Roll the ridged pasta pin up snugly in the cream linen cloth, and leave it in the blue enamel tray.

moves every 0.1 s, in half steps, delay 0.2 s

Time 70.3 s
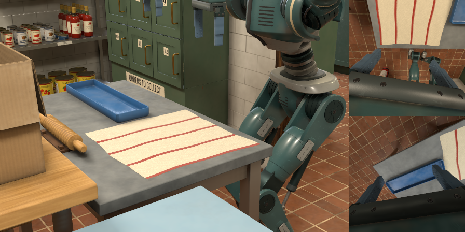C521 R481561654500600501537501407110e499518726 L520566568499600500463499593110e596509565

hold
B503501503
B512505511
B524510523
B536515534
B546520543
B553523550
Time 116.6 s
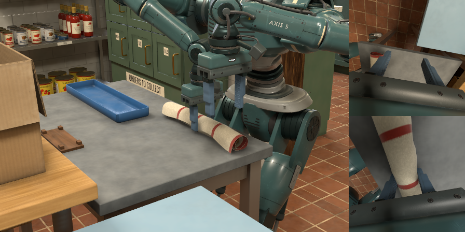C521 R517629570500600500416500445044e464535607 L526591502500600500416500446069e598556504

R472430523
R459432537
R444446549
R433462559
R424482567
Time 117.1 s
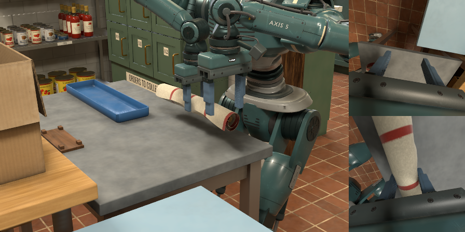C521 R510613575500600500416500445044e456524621 L526591502499600500416500446069e598556504

R419496573e450496602
R415502575e454500612
R415502575e462508616
R417502574499498503500e468516622
R417502574e477524628
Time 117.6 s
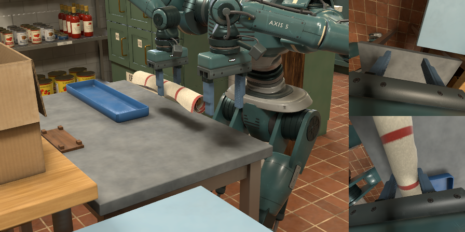C521 R489610594500600500416500445044e444524650 L526591502499600500416500446069e598556504

R415500575
R417500577502500499500e494556636
R415500575e503574635
R415502575e518576625
R417504574501500502500e530570610
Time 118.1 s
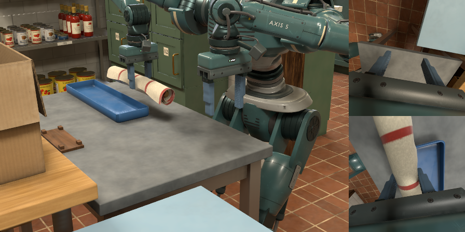C521 R467610614500600500417500445044e441536685 L526591502499600500416500446069e598556504

R419506570e535564597
R428514562
R437522554
R455520537
R472514523
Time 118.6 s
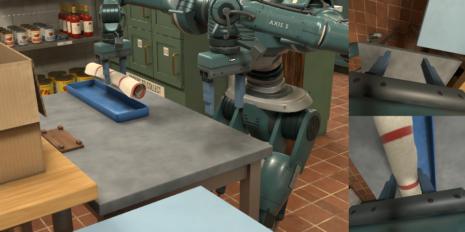C521 R446613632500600500417500444044e449552708 L525591502499600500416500446069e598556504

R487506509
hold
hold
R500498500
hold
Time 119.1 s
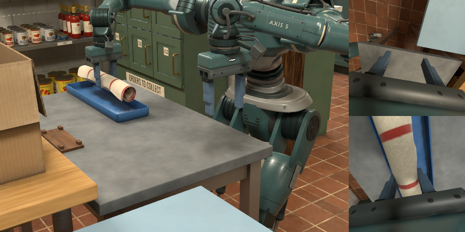C521 R441615637500600500417500444044e451553711 L526591502500600500416500446069e598556504

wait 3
R500510500
R500522500
R498534501
R496540498
R491540494
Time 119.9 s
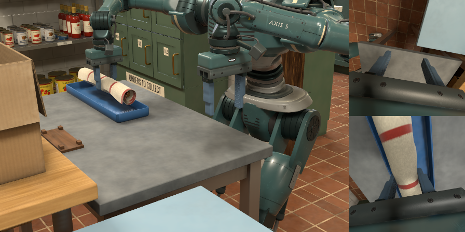C521 R441620637500600500417500444044e450554710 L526591502500600500416500446069e598556504

R490534492
R492524496
R496516498
hold
R500502500498500501518
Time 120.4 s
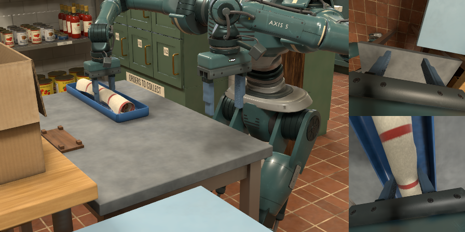C521 R439628636500600500417500444044e448554707 L525591502500600500416500446069e598556504

R500502500
hold
hold
hold
hold
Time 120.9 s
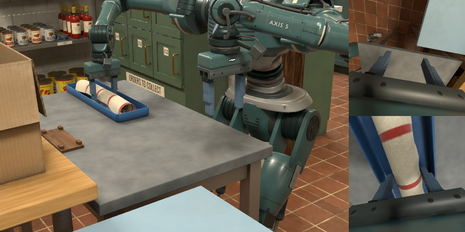C521 R439628635499600500417499444062e449554708 L526591502500600500416500446069e598556504

hold
R500488500
R500476500
R500456500
R504440502502500499518
R514432510
R525428517
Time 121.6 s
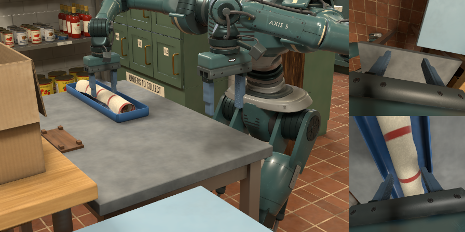C521 R439620636500600500417500444063e450554709 L526591502500600500416500446069e598556504

R539428527
R550428532
R554432534
R551438533500498500500
R539454527
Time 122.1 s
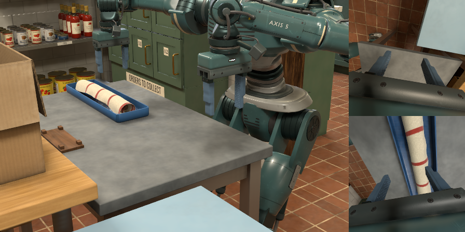C521 R450601642499600500417499444080e456556717 L526591502499600500416500446069e598556504

R525470517
R513484508
hold
hold
hold
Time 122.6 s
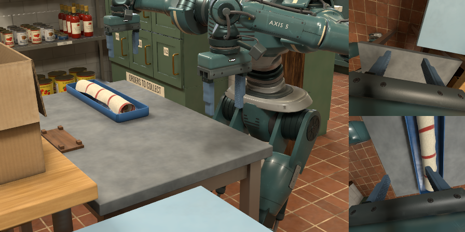C521 R456593646499600500417499444080e458558719 L526591502500600500416500446069e598556504

hold
hold
hold
hold
hold
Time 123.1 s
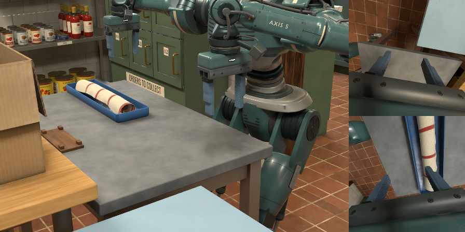C521 R456593646500600500417500444080e458558719 L526591502499600500416500446069e598556504

hold
hold
hold
hold
hold
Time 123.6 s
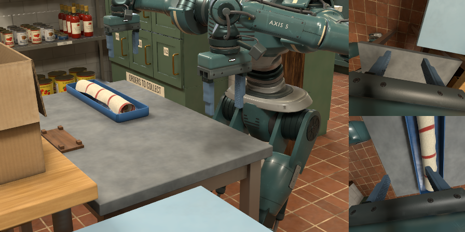C521 R456593646500600500417500444080e458558719 L526591502499600500416500446069e598556504

done
